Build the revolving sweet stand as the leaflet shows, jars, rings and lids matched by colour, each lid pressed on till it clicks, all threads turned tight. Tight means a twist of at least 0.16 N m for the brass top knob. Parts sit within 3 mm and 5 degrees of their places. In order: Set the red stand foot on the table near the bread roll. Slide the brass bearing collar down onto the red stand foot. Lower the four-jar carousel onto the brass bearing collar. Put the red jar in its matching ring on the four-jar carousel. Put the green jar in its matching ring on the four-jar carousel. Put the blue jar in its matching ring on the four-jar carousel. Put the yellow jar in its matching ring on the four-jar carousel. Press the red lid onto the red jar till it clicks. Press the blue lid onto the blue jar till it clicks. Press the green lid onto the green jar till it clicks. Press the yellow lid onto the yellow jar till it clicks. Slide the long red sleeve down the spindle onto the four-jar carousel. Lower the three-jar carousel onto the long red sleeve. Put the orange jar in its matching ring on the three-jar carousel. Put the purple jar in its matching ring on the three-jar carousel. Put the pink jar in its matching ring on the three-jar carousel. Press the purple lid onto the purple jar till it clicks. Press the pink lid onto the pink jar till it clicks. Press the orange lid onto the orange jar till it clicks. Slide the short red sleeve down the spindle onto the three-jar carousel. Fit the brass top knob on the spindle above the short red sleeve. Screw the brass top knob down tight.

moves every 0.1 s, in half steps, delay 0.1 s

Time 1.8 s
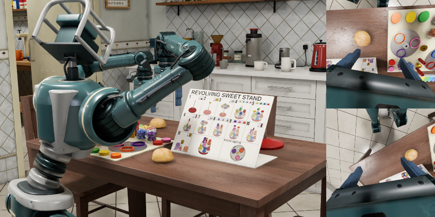C510 R503566663500600500443499582110e524524592 L478587743499600500443500582110e410543771

hold
R500496500 L500496500
R500484500e500484500 L500484500e500484500
R500468500e500466500 L500468500e500466500
R500454500e500456500 L500454500e500456500
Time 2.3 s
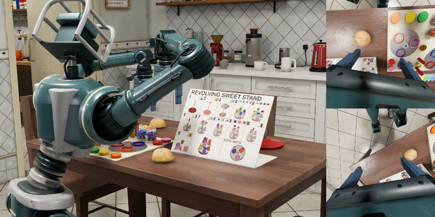C510 R503564663500600500443499582110e524523592 L478585743499600500443500582110e410542771

R500446500e498454500 L500446500e502454500
R500450500e498456500 L500450500e502454498
R500458500e500458500 L500458500e500458500
R500460500e500458500 L500460500e500458500
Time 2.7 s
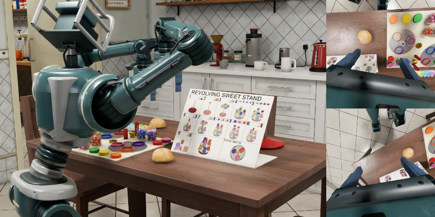C510 R503553663500600501443499582110e524513592 L478574743499600500443500582110e410532770

R500458500e500458500 L500458500e500458500
R500460500e500460500 L500460500e500460500
R500462500e500462500 L500462500e500462500
R500466500e502462500 L500466500e500464500
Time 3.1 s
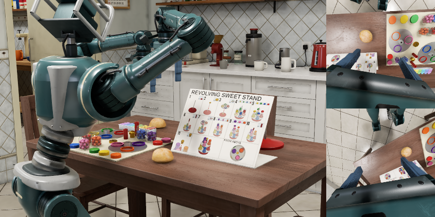C510 R503544663500600500443499582110e524505592 L478565743499600500443500582110e410523770

R500478500e504468499 L500476500e500468502
R500492500
hold
L500502500
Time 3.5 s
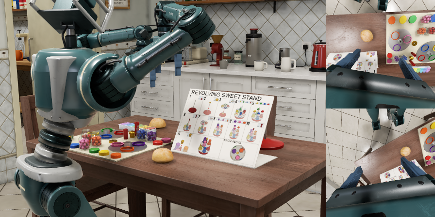C510 R503540663500600500443499582110e524498592 L478561743499600500443500582110e410517771

hold
hold
B501499498
B505497486
B510493468
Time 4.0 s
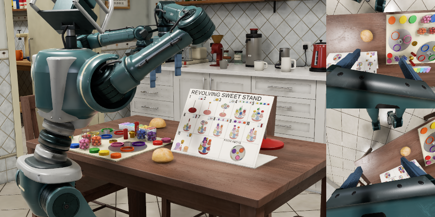C510 R503540663500600500443499582110e525498592 L478561743499600500443500582110e410517771

B515490452
B518488445
B518488446
B514490458
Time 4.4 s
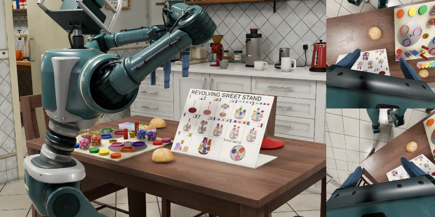C510 R511540652500600501454499589110e524498579 L497561734499600500454500589110e433517770

B508494475
hold
B499500499
B500500499
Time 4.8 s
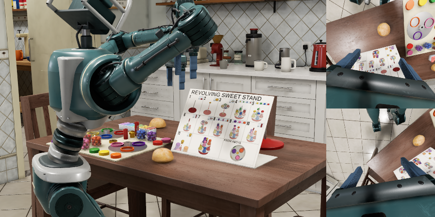C510 R517540644500600501461499592110e523498569 L510561727499600500462499592110e449517768

B501499496
B502499494
B503499492
B503498491
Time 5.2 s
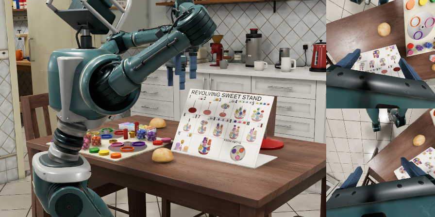C510 R517540643500600501462499593110e523498569 L511561726499600500463500593110e450517768

B503497490
B504497489
B505498487
B505498486
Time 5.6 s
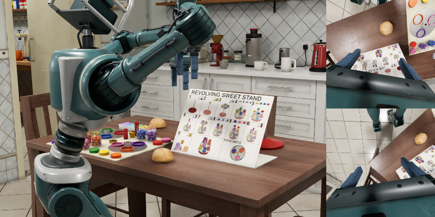C510 R519540640500600501465499594110e522498566 L515561723499600500465500594110e456517767

B505497485
B505496485
B505496484
B505496483
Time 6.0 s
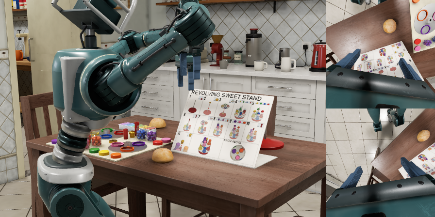C510 R521540636500600501469499595110e521498561 L521561719499600500470500595110e464517765

B505497482
B506497482
B506496482
B506496483
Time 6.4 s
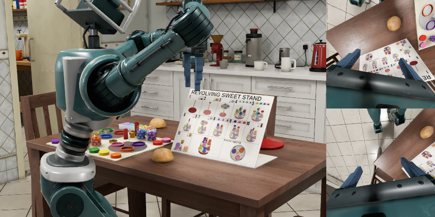C510 R523540630500600501474499597110e519498556 L527561714499600500475500597110e473517763

B506496483
B506496482
B505496482
B505496483
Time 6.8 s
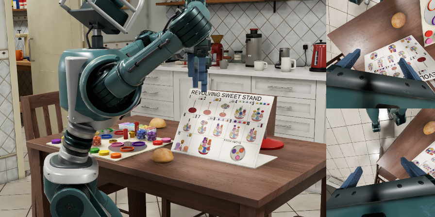C510 R526540625500600501479499598110e518498551 L534561708499600500480500598110e482517760

B505497484
B505497485
B505497485
B505497486
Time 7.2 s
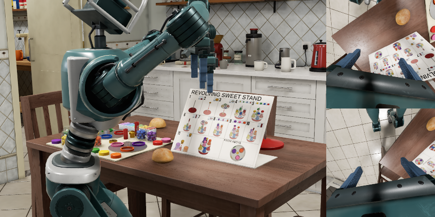C510 R527540620500600501484499599110e516498546 L540561702499600500485500599110e490517756

B504497488
B504498489
B503498490
B503498491
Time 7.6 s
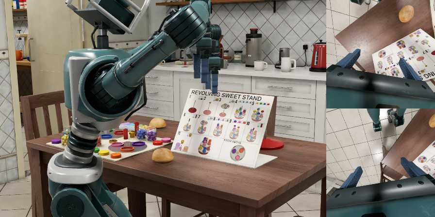C510 R528540615500600501488499599110e514498542 L544561697499600500488500599110e497517754

B502498493
B502499494
B501499496
B501500498
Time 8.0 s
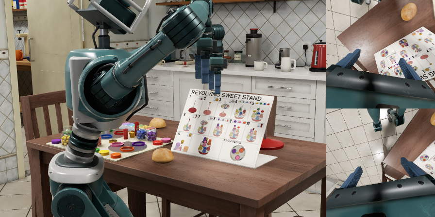C510 R529540613500600501490499600110e513498540 L547561694499600500491500600110e501517752

hold
hold
hold
hold
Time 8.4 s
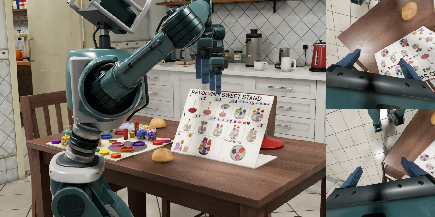C510 R529540613500600501490499600110e513498540 L547561694499600500491500600110e501517752

hold
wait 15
B502498493
B507493479
B513487462
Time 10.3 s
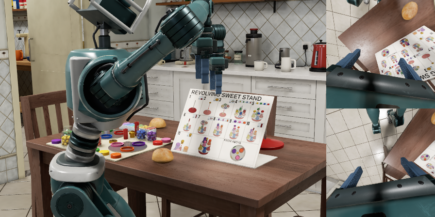C510 R529540611500600500492500600110e513498539 L548561693500600500492500600110e502517751

B517482448
B520479438
B522477432
B523476429
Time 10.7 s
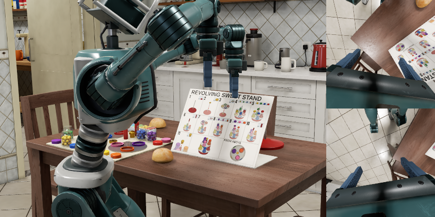C510 R532540591500600500508500600110e505498524 L564561668499600500508500600110e525517735

B522476432
B520479438
B516483448
B512487461
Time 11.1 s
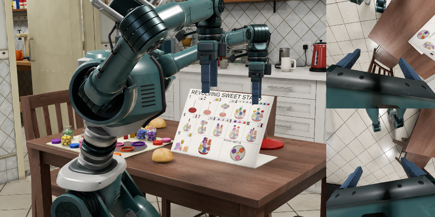C510 R531540565500600501527499596110e491498505 L577561634499600501528500596110e553517708

B507492477
hold
hold
hold
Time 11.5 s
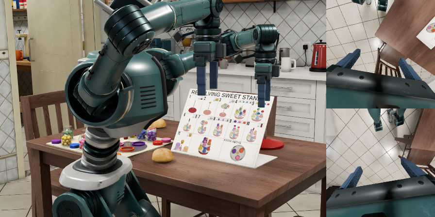C510 R529540558500600501533499594110e484498498 L579561624500600501533499594110e562517695

hold
hold
R496500482 L508502519
R494502462 L517506539
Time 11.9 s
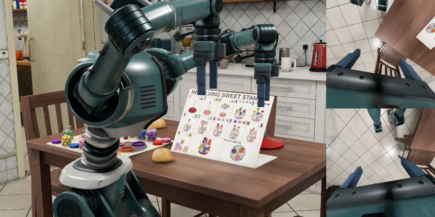C510 R529540558500600501533499595110e484498499 L579561625500600500533500594110e561517696

R489504441 L528514564500506502500
R487504429 L536522580503516505460
R486504425e450530468 L539524594504524507460
R484504426e449530470 L539524598506530509460
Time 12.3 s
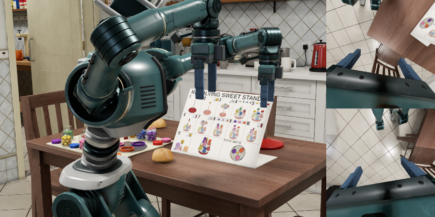C510 R527541545500600501533499595110e477504492 L585565640497600501540500592104e558521705

R482506424e451534472 L540520602506534509460
R480510425e452536476 L538514602508534509460
R478512425e453536480 L537512605508534509500
R476510427e453534483 L537508605508534509500
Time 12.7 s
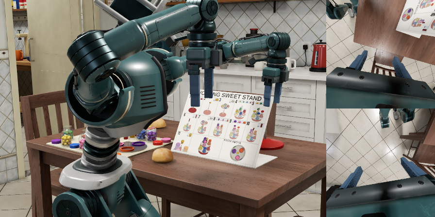C510 R523543528500600501533499595110e467511486 L593568661491599507561500579068e553526714

R474512428 L537504607510536506500
R473514430 L535500607511536506500
R471514431500500502500 L533496607511534506500e485498516
R474514434 L533492607511534506500
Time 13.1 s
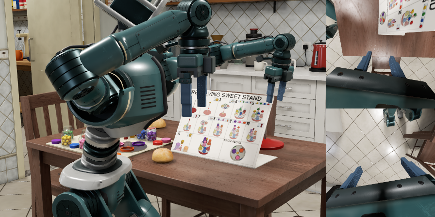C510 R518545513501600501533499595110e456519483 L601569684488598515579500561050e549529719

R476514448 L531488608511536506500
R482510463 L529488608511536504500
R492504481 L527486609511534504500
L524484609513534503500
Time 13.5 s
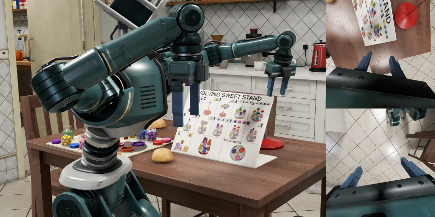C510 R513548503500600501533499595110e449525482 L607567707489596525592500539050e546529722

R500500500 L522482612513536501500
L522480612513536501500e486494511
L520480610515534501500e484494512
L517480609514534499500e483498514
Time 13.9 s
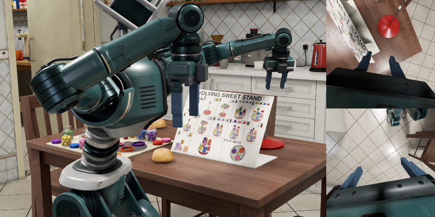C510 R513548503500600501533499595110e449526481 L611564731494594535599501515050e543529725

L515484609512536499500
L512488612514536499500
L509492610514536497500
L507500611513536495500
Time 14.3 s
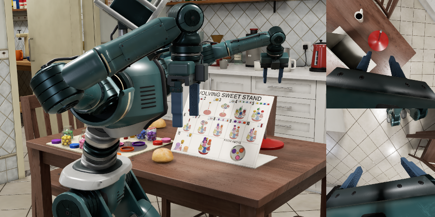C510 R513548502500600501533499595110e449526481 L613561755504590543599501490050e539529728

L504514605511534496500
L503528600511534496500
L502544577511532496500
L502556555511528496500
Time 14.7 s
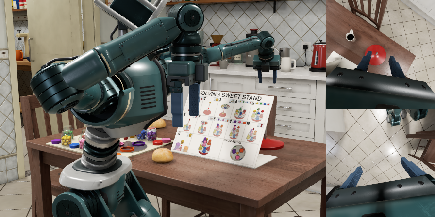C510 R513548503500600501533499595110e449526481 L613566777517587547594500465050e534533732

L504552530507520496500
L503540512503512497500
L502522502502506498500
hold
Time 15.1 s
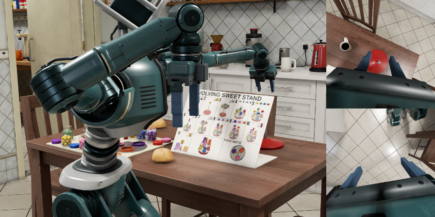C510 R513548502500600501533499594110e449526481 L613576783525584548589501454050e529538735

hold
hold
L500514490
L498532482
L497546486500502500500
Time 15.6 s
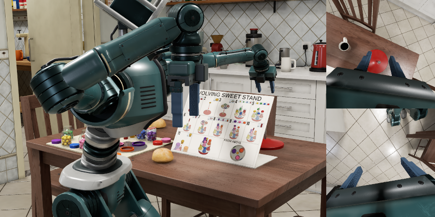C510 R513548502500600501533499595110e449526481 L613577782525584548588500453050e528538735

L499554494
L500556498
L500552498
L502540498
